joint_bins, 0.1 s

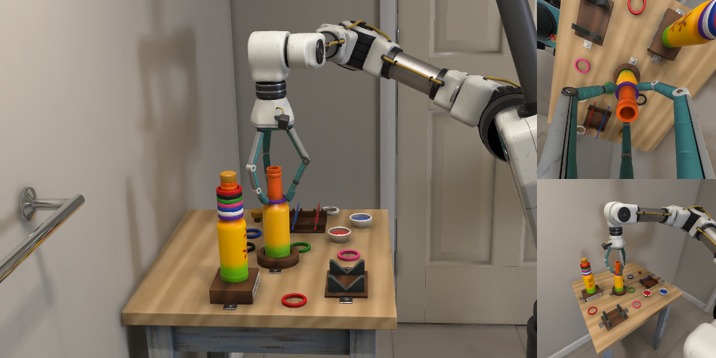R joints 130 26 -89 108 112 -94 88, 588 -4 144, 0 0 -100, 100 -8 0, 41, tips 0 -26 199, 24 14 199, -24 14 199. Torso joints 137. Camera 337 1419 636, 17 -94 -30, -98 -17 -5

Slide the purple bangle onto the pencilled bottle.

128 128 128 128 128 128 128 61 128 128 128 129 128 127 127 128 127 128
